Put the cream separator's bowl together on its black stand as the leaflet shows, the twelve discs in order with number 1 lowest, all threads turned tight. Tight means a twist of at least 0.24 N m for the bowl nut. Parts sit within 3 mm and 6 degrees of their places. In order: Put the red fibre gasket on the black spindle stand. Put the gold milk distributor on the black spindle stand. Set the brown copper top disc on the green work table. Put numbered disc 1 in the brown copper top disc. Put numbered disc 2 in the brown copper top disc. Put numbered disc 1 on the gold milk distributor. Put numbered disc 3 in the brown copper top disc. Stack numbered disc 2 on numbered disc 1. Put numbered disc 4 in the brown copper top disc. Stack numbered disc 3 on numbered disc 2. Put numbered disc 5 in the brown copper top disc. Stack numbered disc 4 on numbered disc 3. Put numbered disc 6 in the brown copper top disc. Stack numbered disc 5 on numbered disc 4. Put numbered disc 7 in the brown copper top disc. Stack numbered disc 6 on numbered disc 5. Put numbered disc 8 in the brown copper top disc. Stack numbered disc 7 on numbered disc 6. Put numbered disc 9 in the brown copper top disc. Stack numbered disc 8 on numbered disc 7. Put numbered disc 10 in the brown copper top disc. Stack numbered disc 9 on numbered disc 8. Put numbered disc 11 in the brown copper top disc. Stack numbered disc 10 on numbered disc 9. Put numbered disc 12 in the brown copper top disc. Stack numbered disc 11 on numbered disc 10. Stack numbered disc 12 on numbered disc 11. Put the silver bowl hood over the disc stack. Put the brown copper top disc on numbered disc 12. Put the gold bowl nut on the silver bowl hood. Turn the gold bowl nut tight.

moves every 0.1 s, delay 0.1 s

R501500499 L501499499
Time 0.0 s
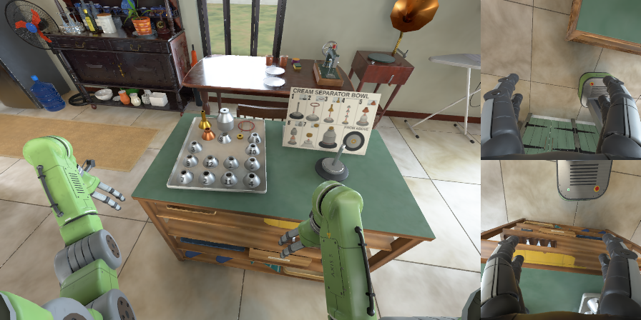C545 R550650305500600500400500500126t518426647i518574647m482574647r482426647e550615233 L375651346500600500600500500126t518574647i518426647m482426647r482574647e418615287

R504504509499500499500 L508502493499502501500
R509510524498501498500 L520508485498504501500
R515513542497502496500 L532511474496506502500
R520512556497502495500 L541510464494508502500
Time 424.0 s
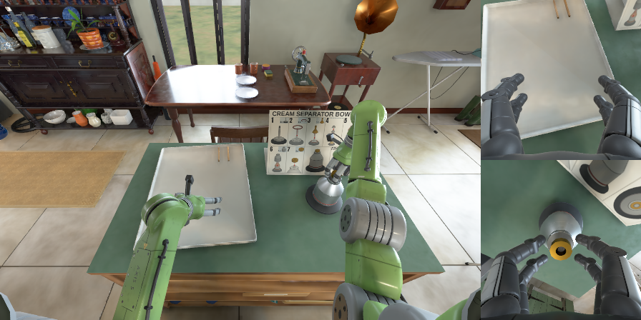C545 R590639368500600500559500581046t519469647i518531647m482531647r482469647e567597297 L466645342509578561599500486116t519566647i518434647m482434647r482566646e448615229

R499499499500443500500e500503502
R499499499500443500500e500499501
R500499499500443500500e500498502
R500499499500443500500e500499502
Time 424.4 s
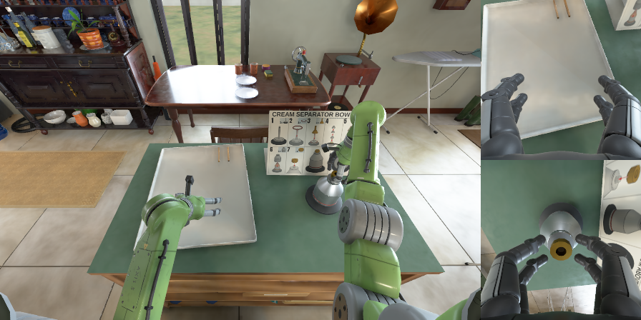C545 R590640368500600500492500600046t519469647i518531647m482531647r482469647e567598298 L466645342509578561599500486116t519566647i518434647m482434647r482566646e448616229

R500499499500443500500e500500501
R499499499500442500500e500499501
R499499498500443500500e500499500 Le500503502
R499499499500443500500e500498500
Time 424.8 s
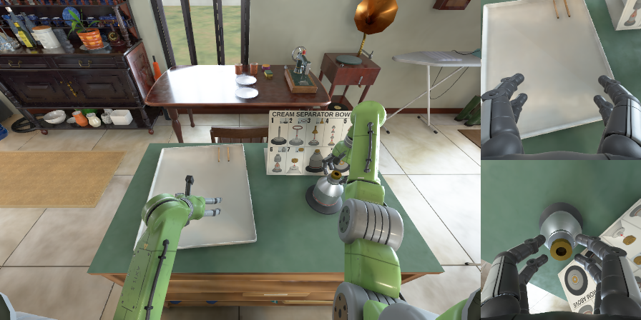C545 R590639368500600500422500562046t519469647i518531647m482531647r482469647e567598297 L466645342509578561599500486116t519566647i518434647m482434647r482566646e448616229

R500499499500443500500
R499499499500442500500e500501502
R499499499500443500500e500500501
R499499498500443500500e499499501
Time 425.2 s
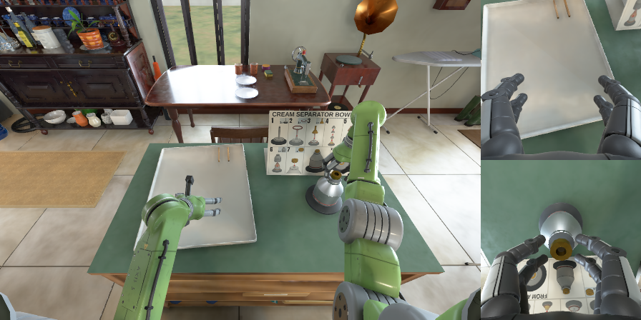C545 R590640368500600500403500476046t519469647i518531647m482531647r482469647e567598298 L466646342509578561599500486116t519566647i518434647m482434647r482566646e448616229

R500499498500442500500e500501501
R500499499500442500500e500501501
R499499499500443500500e499500501
R499499499501443500500e499499500
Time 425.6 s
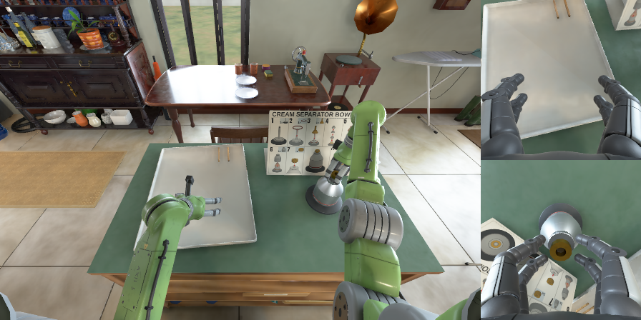C545 R590640368500600499443500418046t519469647i518531647m482531647r482469647e567598298 L466645342509578561599500486116t519566647i518434647m482434647r482566646e448616229

R499499499501443500500
R500499499500445500500
R499500499500458500500
R500499499500474500500
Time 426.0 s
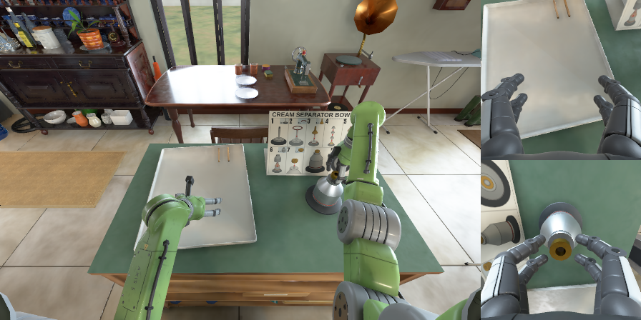C545 R590640369500600500512500401046t519469647i518531647m482531647r482469647e568600299 L466646342509578561599500486116t519566647i518434647m482434647r482566646e448616229

R500500498500489500500
hold
hold
hold
Rt500506500i500494500m500494500r500505500
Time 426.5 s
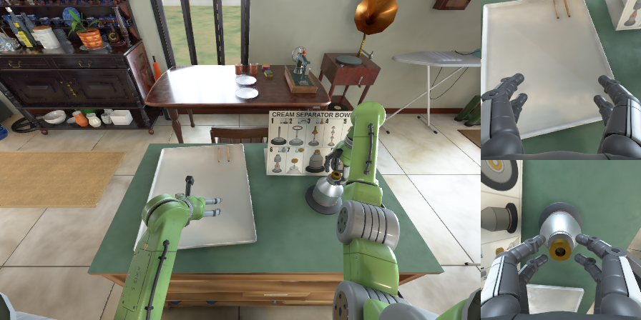C545 R590640368500600500522500402046t519469647i518531647m482531647r482469647e568601298 L466646342509578561599500486116t519566647i518434647m482434647r482566646e448616229

R499498499500502500500
Rt500506500i500494500r500505500
R499498499500502500500t500506500i500494500m500494500r500505500
R499499499500502500500t500506500i500494500m500494500r500505500
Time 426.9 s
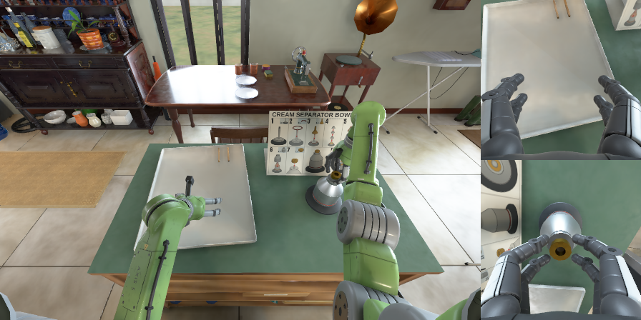C545 R590640368500600500520500402032t519477647i518524647m482524647r482475647e568600298 L466646342509578561599500486116t519566647i518434647m482434647r482566646e448616229

R499499499501503500500t500506500i500494500m500494500r500505500
R499499499501503499500t500506500i500494500m500494500r500505500
R499499498500503499500t500506500i500494500m500494500r500505500
R499499498500503500500t500506500i500494500m500494500r500505500
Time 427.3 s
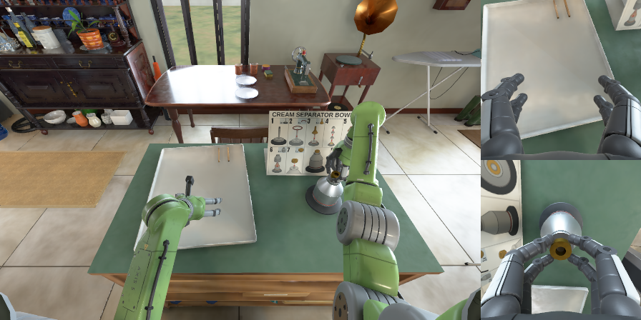C545 R590640368501600500516500401017t519484647i518517647m482517647r482481647e567601298 L466646342509578561599500486116t519566647i518434647m482434647r482566646e448616229

R500499499500503500500t500501500i500494500m500494500r500505500
R500500499500504500500t500500499i500499500m500497500r500505500
R499499499500509500500t500505498i500495498m500495498r500504499
R499500499500527500500t500510497i500490496m500490496r500508497
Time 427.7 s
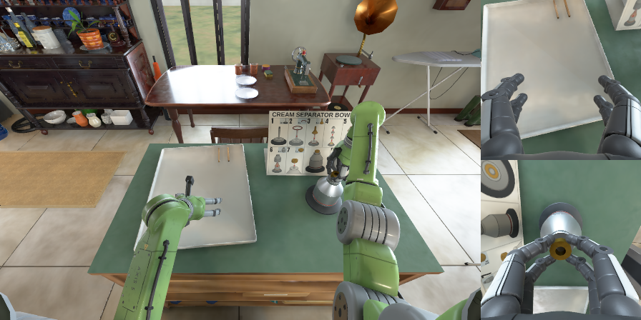C545 R590640368500600500508500400015t519484647i518515647m482515648r482484647e567600298 L466646342509578561599500486116t519566647i518434647m482434647r482566646e448616229

R500500499500545500500t500512496i500487494m500487494r500511495
R500499498500555500500i500486494m500486494r500512495
R499499498500558500500t499511496i500485494m500485494r500513495
R499499499500559500500t499512495i500484493m500484493r500514494
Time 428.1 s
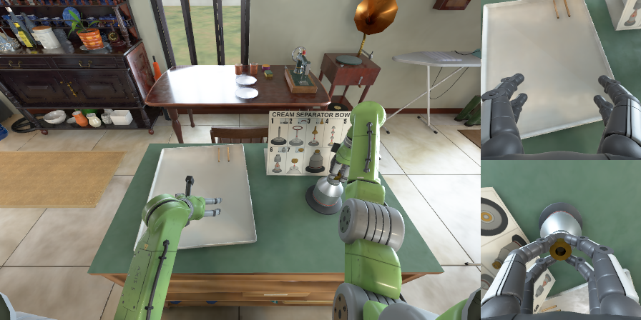C545 R590640368500600500441500419011t519487647i518514646m482513647r482485646e567596297 L466646342509578561599500486116t519566647i518434647m482434647r482566646e448616229

R500499499500558500500t499513495i500483493m500483493r500515494
R500499498500558500500e500494500
R499499498500558500500t499512495e500500500
R499499498500558500500
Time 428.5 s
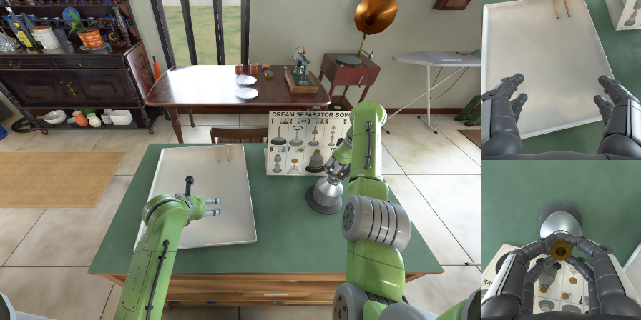C545 R590640368500600500401500488010t519487647i518513646m482513647r482486646e567592296 L466645342509578561599500486116t519566647i518434647m482434647r482566646e448616229

R500499498500558500500e500497499
R500499498500558500500e500500500
R500499498500558500500e500500501
R499499498500558500500e500500500
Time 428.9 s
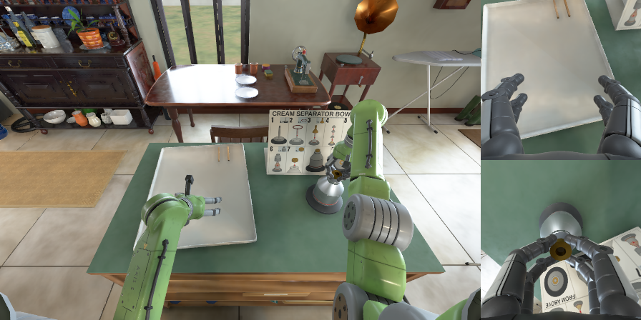C545 R590639368500600500424500565010t519487647i518514646m482513647r482486646e567591296 L466645342509578561599500486116t519566647i518434647m482434647r482566646e448616229

R499499498500558500500e500501500
R499499498500557500500e500501501
R499499498500558500500e500500501
R499499498500558500500e500500500
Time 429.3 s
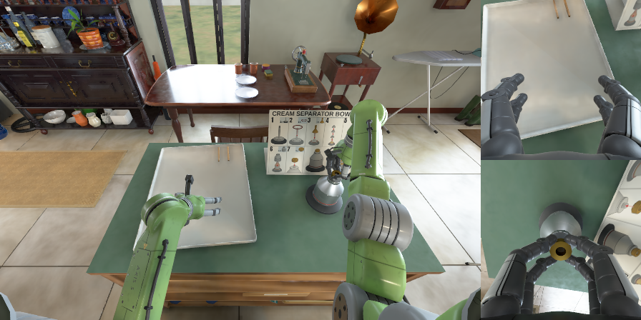C545 R590639368500600500496500600010t519487647i518514647m482513647r482486646e567591296 L466645342509578561599500486116t519566647i518434647m482434647r482566646e448616229

R499499498500558500500e500500500
R499499498500558500500e500500500
R499499498500558500500e500500500
R499499498500558500500e500500500
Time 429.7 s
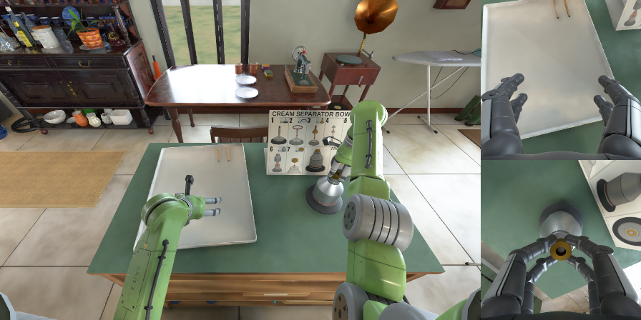C545 R590639368500600500571500571011t519487647i518514647m482513647r482486646e567591296 L466645342509578561599500486116t519566647i518434647m482434647r482566646e448616229

R499499498500558500500e500501500
R499499498500558499500e500501500
R499499498500558499500e500500500
R499499498500558500500e500500501
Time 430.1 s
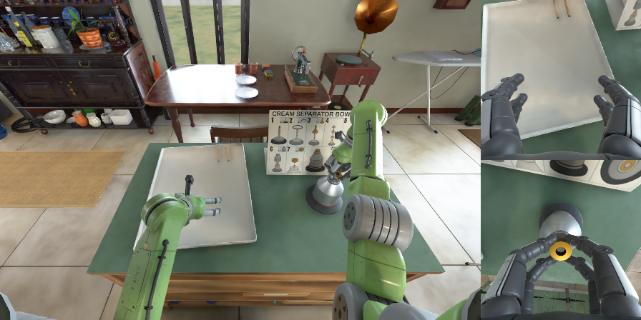C545 R590639368501600500600500496011t519487647i518514647m482513647r482486646e567591296 L466645342509578561599500486116t519566647i518434647m482434647r482566646e448616229

R499499498500555500500
R499499498500542500500m500482492e500496500
R499499498500526500500
R499499498500512500500e500503502 Le500500501
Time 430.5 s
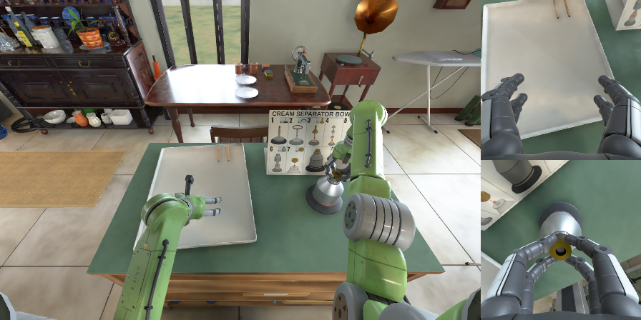C545 R590639368500600500580500440011t519487647i518514647m482513647r482486646e567590296 L466645342509578561599500486116t519566647i518434647m482434647r482566646e448616229

hold
hold
hold
R499498498500498500500t499509496i500487495m500487494r500511495
R499498499500497500500t500503499i500496499m500495499r500504499
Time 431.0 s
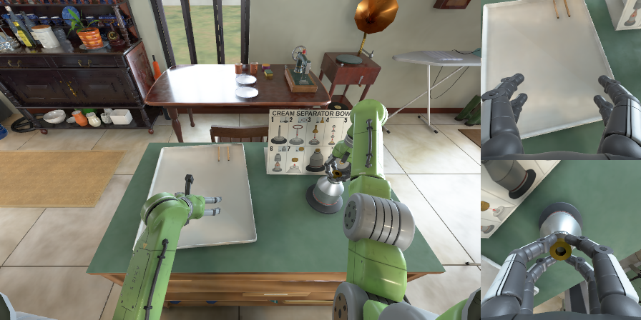C545 R590639368500600500578500437011t519487647i518514647m482513647r482486646e567590296 L466644342509578561599500486116t519566647i518434647m482434647r482566646e448615229

R499499499500495500500t500499500i500501500m500501500r500499500
R499499499500491500500t500499500i500501500m500501500
R499499499500474500500t500498500i500501500m500502500r500499500
R499499499500457500500t500498500i500502500m500502500r500498500
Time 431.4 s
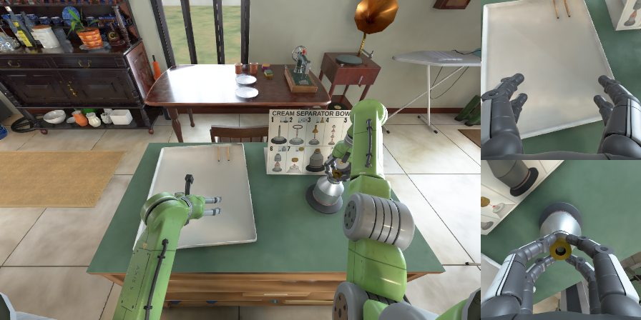C545 R590639368500600500584500446015t520485647i518516647m482515647r482483647e567591296 L466644342509578561599500486116t519566647i518434647m482434647r482566646e448615229

R499499499500447500500t499494499i500505499m500506499r500495499
R499499499500445500500t499491499i500507499m500509499r500492499
R499499499500445500500r500495500
R500499498500446500500t500497500i500503500m500504500
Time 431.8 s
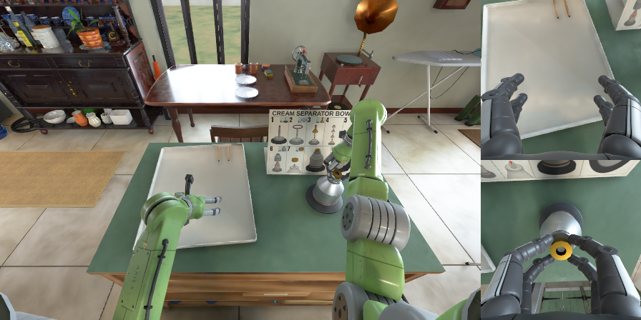C545 R590638368500600500599500516028t519477646i518522646m482521646r482478646e567594297 L466644342509578561599500486116t519566647i518434647m482434647r482566646e448615229

R500499498500445500500t500501500
R500500499500445500500m500499500
R500500499500445500500e501502502
R499499499500446500500
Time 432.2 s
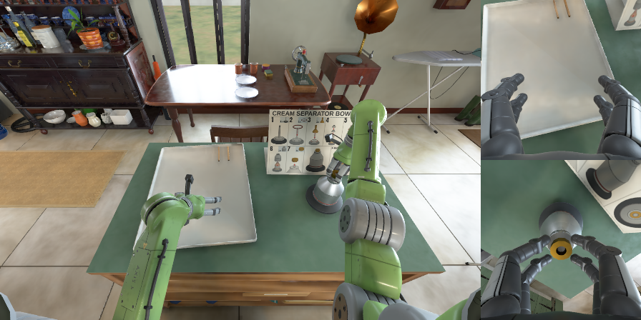C545 R590639368501600500559499581030t519477646i518523646m482523646r482477646e567597297 L466644342509578561599500486116t519566647i518434647m482434647r482566646e448615229

R499499499500446500500e500499502
R499500499499445500500e500498501 Le500503502
R500499499500445500500
R499499499500445500500e500502502
